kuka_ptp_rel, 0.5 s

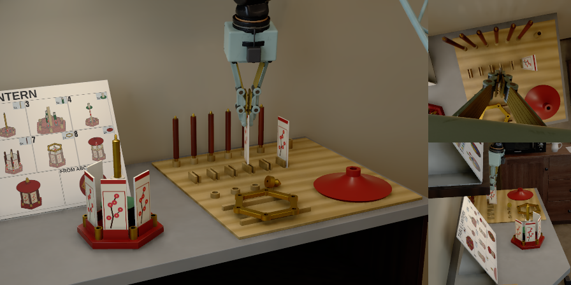R joints -2 39 81 -4 51 24, 957 19 167, 16 -5 -99, -32 -95 0, 2. Torso joints 13. Camera -580 852 675, 86 -41 -31, -44 -90 0

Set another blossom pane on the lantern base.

PTP_REL {A1 -9.38, A2 0.17, A3 -1.03, A4 -5.32, A5 5.44, A6 43.19}
GRIP(0.0)
